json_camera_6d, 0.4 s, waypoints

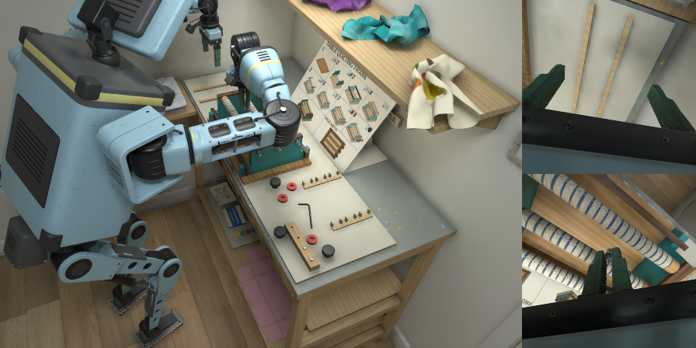R -53 -234 1369, -3 70 71, -95 -24 19, 9. L -191 -456 1594, -3 70 71, -45 -65 62, 110. Base. Camera 992, 3 -70 -71
{"right": {"position": [-0.053, -0.234, 1.369], "rotation": [-0.302, 0.669, -0.679, -0.953, -0.236, 0.191], "gripper": 0.009}, "left": {"position": [-0.191, -0.456, 1.594], "rotation": [-0.893, 0.302, -0.334, -0.449, -0.646, 0.617], "gripper": 0.110}, "base": [0.000, 0.000, 0.000]}

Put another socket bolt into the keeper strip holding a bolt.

{"right": {"position": [-0.088, -0.299, 1.435], "rotation": [-0.133, 0.703, -0.699, -0.991, -0.115, 0.073], "gripper": 0.000}, "left": {"position": [-0.191, -0.456, 1.593], "rotation": [-0.893, 0.302, -0.334, -0.449, -0.646, 0.617], "gripper": 0.110}, "base": [0.000, 0.000, 0.000]}
